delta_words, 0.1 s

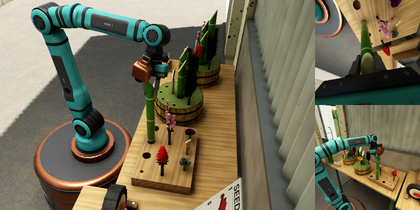R -31 647 901, -13 93 -35, 94 0 -34, 35. Camera 971, 0 62 79, 100 0 0

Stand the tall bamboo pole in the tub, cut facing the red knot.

R up 12 tipaway 0 close 7
